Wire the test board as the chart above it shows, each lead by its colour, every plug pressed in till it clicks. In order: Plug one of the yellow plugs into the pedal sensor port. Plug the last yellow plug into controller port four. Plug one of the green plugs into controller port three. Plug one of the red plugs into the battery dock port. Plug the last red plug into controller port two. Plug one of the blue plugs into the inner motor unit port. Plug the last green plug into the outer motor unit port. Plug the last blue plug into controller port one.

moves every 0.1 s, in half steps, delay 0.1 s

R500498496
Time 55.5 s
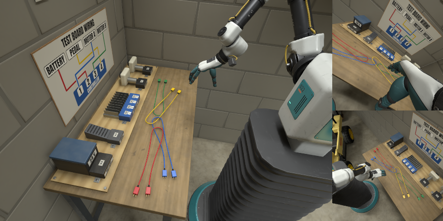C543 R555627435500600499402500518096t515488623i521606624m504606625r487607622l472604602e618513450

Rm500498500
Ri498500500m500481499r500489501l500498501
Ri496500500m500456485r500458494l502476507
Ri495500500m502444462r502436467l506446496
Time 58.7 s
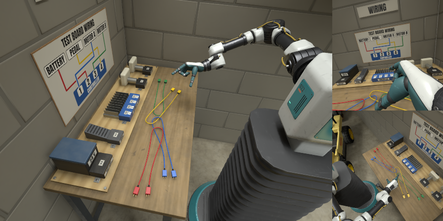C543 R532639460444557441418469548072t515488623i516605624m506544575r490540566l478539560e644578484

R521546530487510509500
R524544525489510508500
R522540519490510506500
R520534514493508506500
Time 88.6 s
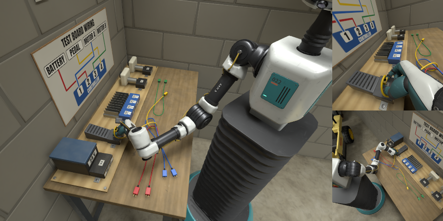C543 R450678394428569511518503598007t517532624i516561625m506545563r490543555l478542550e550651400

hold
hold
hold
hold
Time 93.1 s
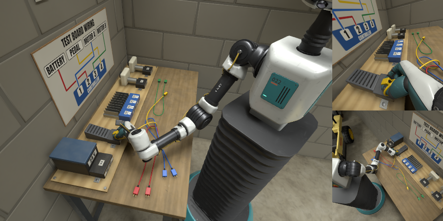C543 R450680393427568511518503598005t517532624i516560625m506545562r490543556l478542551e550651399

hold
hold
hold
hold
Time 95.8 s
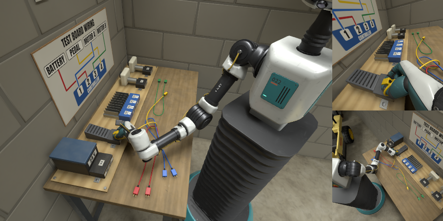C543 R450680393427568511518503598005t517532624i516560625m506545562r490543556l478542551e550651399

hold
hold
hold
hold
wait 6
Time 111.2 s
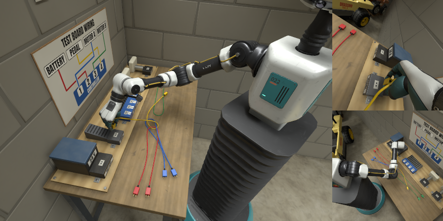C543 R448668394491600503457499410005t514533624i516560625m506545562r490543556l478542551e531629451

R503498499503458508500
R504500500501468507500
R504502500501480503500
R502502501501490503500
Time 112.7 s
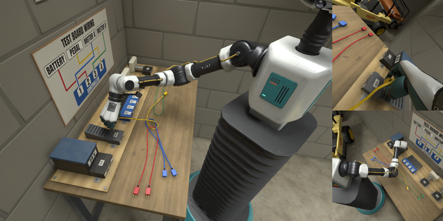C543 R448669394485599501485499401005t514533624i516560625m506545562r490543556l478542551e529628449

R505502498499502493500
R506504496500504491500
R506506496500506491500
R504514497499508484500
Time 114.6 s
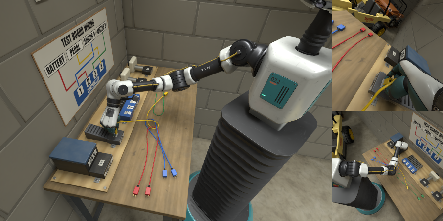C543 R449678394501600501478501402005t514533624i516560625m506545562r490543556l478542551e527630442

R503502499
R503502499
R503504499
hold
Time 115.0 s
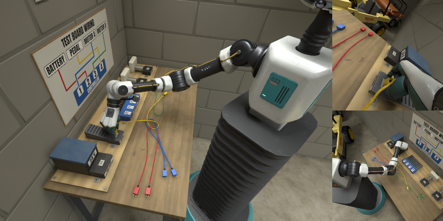C543 R449678394501600501478501402005t514533624i516560625m506545562r490543556l478542551e527630442

R503496499
hold
hold
hold
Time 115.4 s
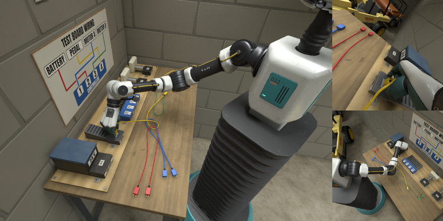C543 R449678394501600501478501402005t514533624i516560625m506545562r490543556l478542551e527630442

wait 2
R503498499
R504502500
R504504500500498500500
R504506500500496500500
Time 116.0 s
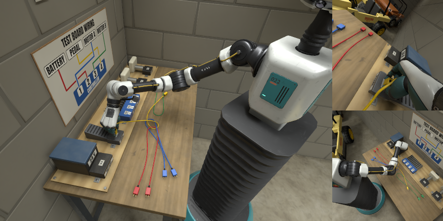C543 R449678394500600501479501402005t513533624i516560625m506545562r490543556l478542551e527630442

R503508499500502500500
R503508499500510500500
R504508500501504498500
R504510500501492498500
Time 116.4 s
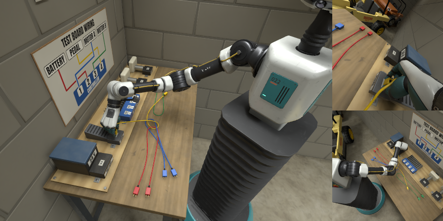C543 R449679394500600500476500403005t513533624i516560625m506545562r490543556l478542551e528631442

R503512499501496498500
R503512499500506500500
R504512500500506500500
R504512500501500498500
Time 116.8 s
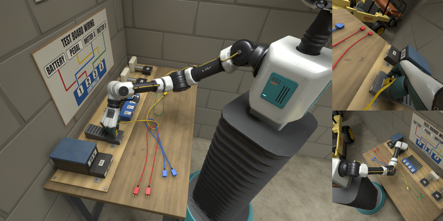C543 R449679394500600500476500403005t513533624i516560625m506545562r490543556l478542551e528631442

R503510499
R503508499
R503504499503498499500
hold
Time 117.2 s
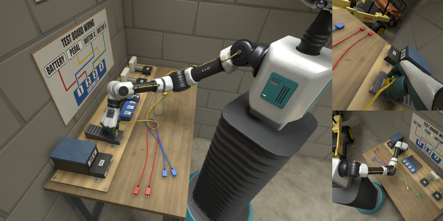C543 R449679394500600500477500403005t513533624i516560625m506545562r490543556l478542551e527631441

hold
R504500500i508462478l500500499
R504496500t505530487i505471486m500500502r500499501l501499501
Rt503511496i502490496m500499507r500498506l501497503
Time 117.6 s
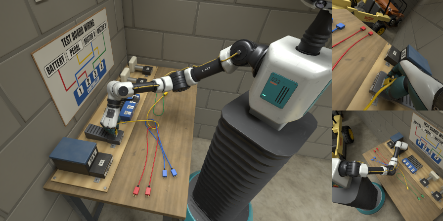C543 R449679394500600501478501402005t513533624i516561625m506545562r490543556l478542551e527631441

R503494499500500500500t502496500i499504500m500500507r500497508l501498507
R503488499t502494500i499506500m500499510
R503480499t502494500i499506500r500499505l500500504
R503474499i499504500m500499504r500500502
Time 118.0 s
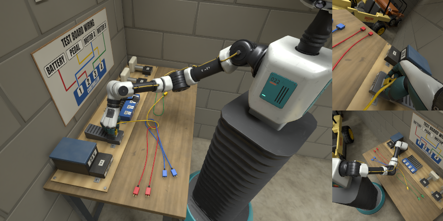C543 R449678394501600501478501402011t515529624i515565625m506544572r490540564l479539558e527631442

R503476499t500499500i500501500l500500502
R503484499
Ri500499500
hold
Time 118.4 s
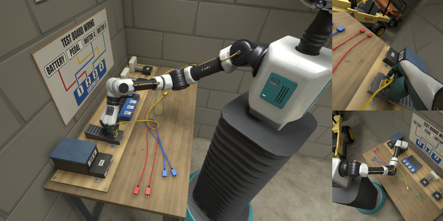C543 R449675394501600501478501402014t515526624i515567625m507543574r490540566l478539560e527629443

hold
Rt500503500i500496500
hold
Ri500496500
Rt499503500i500496500
Ri500496500
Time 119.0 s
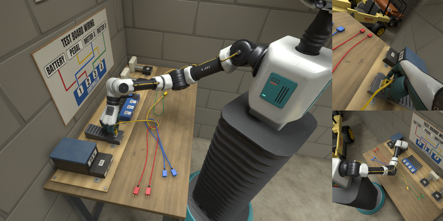C543 R449675394501600501478501402009t515529624i515563625m507543574r490540566l478539560e527629443

Rt500503500i500499500
Rt501504499i501495498l501500499
Rt501510497i502489496m500500497r500500497l501500497
Rt502516495i503483494
Rm500500497r500500497
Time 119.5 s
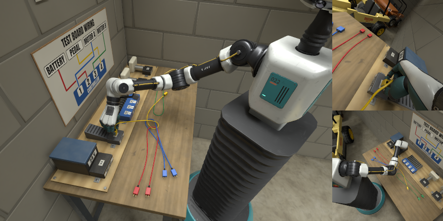C543 R449675394501600501478501402006t515531624i516561625m507543572r490540564l479539557e527629443

Rm500500497r500500497l500500498
Rm500500497l500500498
Rm500500497r500500497l501500498
Rm500500497r500500497l501501498
hold
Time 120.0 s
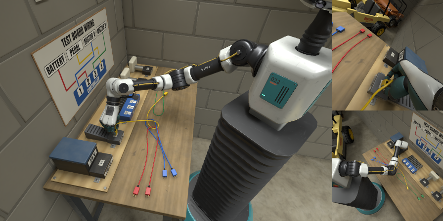C543 R449675393501600501478501402006t515531624i516561625m507543568r490540560l479540555e527629443

Rm500500497r500501497l500500498
Rm500500497l500500498
R504496502
hold
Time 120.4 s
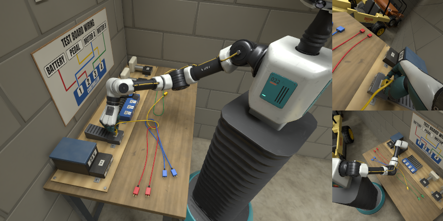C543 R449675393501600501478501402006t515531624i516561625m507544564r491541557l479540552e527629443

Rm500501499r499501499l500501499
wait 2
R504498502t503526490i504475489r500501500
R504500502t505539480i507463479
R504502500500494500500t505539479i507462477r500501500
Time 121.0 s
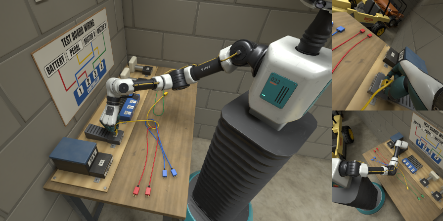C543 R449675394501600501478501402006t516531624i516561625m507545563r490542556l478541551e527629443

R503506499500492500500t505539479i507461477
R503508499500502500500
R503510499500514500500t505538480
R503512499500504500500
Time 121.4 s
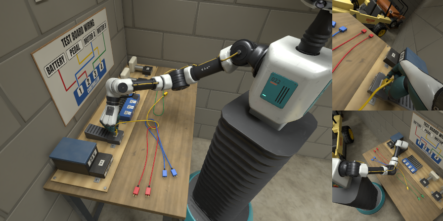C543 R449675394500600500478501402005t515533623i516561625m507545563r490542556l478541551e527630443

R502516501501490498500
R502518501501496498500
R503520499501512498500
R503518499501506498500
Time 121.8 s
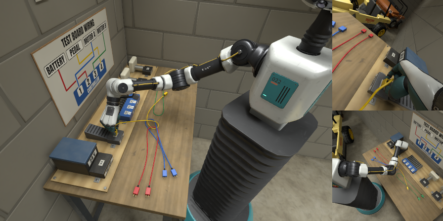C543 R449676394500600500480500402005t515533623i516561625m507545563r490542556l478541551e527629442

R504514500501492498500
R503516499501494498500t506539479i509459476r500501499
R504516497500504500500
R505512498
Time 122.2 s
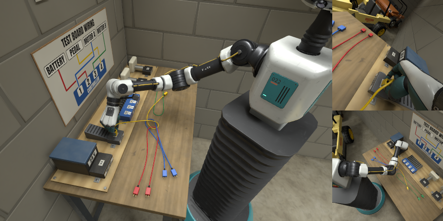C543 R449677394500600500478500402005t515533623i515561625m507545563r490543556l478541551e527630442

R504508500503500499500
R503506499
R504502497
hold
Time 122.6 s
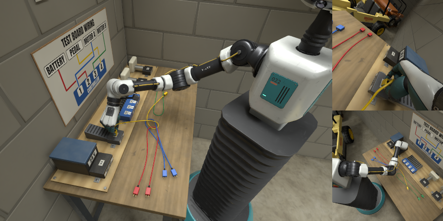C543 R449676394500600501478501403004t515534623i515562625m507545563r490543556l478541551e527630442

hold
R505500498t506538481l500501500
R505496498t504528488i506469485m500500502r500499502l500500501
Rt502507498i502491497m500500504r500498506l501499503
R503492499t501491501i500507500m499499509r500499506l501498507
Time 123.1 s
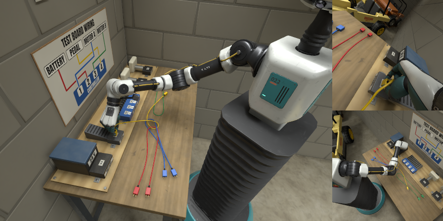C543 R449676394501600501478501403005t514533623i516561625m507544564r490542557l478542552e527630443

R504474500t500489501i499510500r500498508l500499504
R504448497t500488501i499510500l500499502
R503416499t500494500m500500502l500500502
R501392498t500499500i500501500m500500502
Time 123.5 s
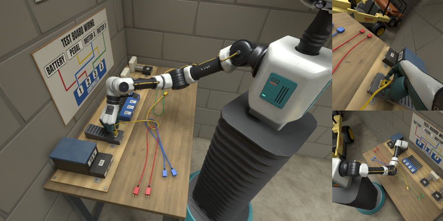C543 R449672394501600501478502403018t515523624i515570625m506543572r490540565l478540556e527628444

R499378497499500502500l500500502
R499380497498498504500
R503384499498498504500
R506402501l500500501
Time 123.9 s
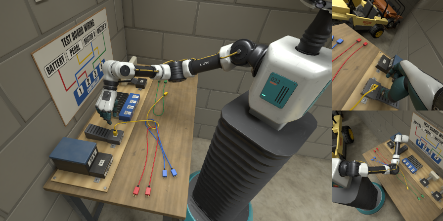C543 R449650393499600501478501402020t515522624i515572625m506543574r490540566l478540559e523620449

R504476500
R503556499502500496500
R502586496500502496500
R503566499500502496500
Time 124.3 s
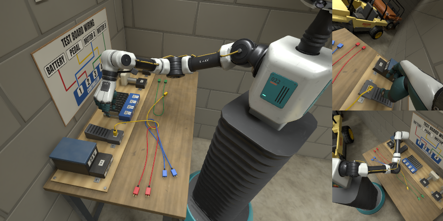C543 R449644394499600501479501402020t515522624i515572625m506543574r490540566l478540559e521618449

R502532501
R504510500
hold
hold
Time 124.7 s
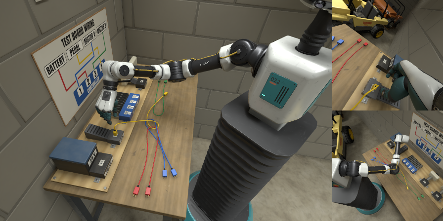C543 R449654394501600501478501403020t515522624i515572625m506543574r490540566l478540559e523621448

hold
B498499498
B494495491
B487490481
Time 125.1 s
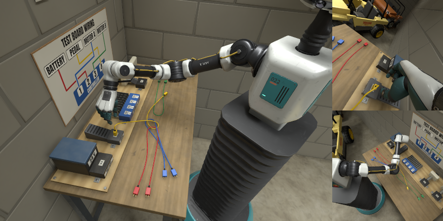C543 R449654394501600501478501403020t515522624i515572625m506543574r490540566l478540559e523621449

B480485471
B473481463
B469478456
B466477453
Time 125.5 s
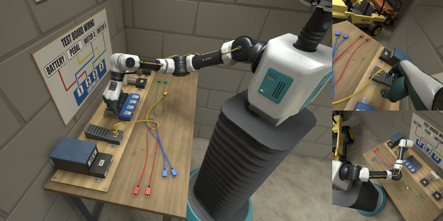C543 R453654416501600501470501405020t515522624i515572625m506543574r490540566l478540559e532621466

B465476451
B466477452
B468478454
B472480460
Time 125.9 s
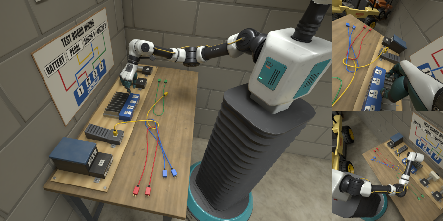C543 R467653461501600501455501411020t515522624i515572625m506543574r490540566l478540559e554621499

B478484468
B484488476
B491494487
hold
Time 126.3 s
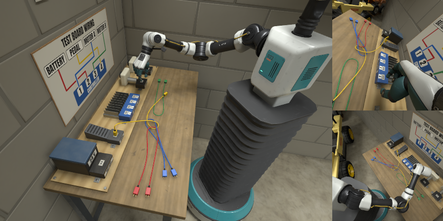C543 R478653484501600500448501415020t515522624i515572625m506543574r490540566l478540559e565621512

hold
hold
hold
hold
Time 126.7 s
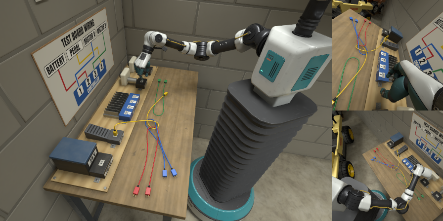C543 R478653483501600501447501415020t515522624i515572625m506543574r490540566l478540559e565621512

hold
hold
hold
hold
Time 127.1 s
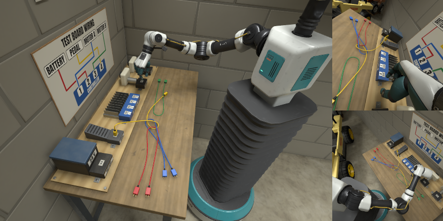C543 R478653484501600500447501415020t515522624i515572625m506543574r490540566l478540559e565621512

hold
hold
R497508496505510498500
R492520494512520497500
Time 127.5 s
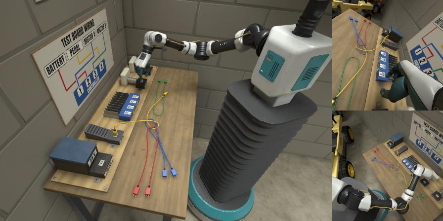C543 R478653484501600501447501415020t515522624i515572625m506543574r490540566l478540559e565621512

R493520497521532499500
R497510507527538499500
R507494523531542504500
R515480534531544508500
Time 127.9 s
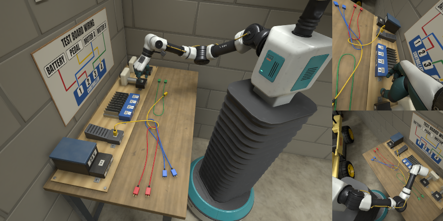C543 R476657485504599512432512427020t515522624i515572625m506543574r490540566l478540559e565627507

R521478541532546511500l501499500
R523486540532546513500
R522500533527546513500
R521512525525546512500
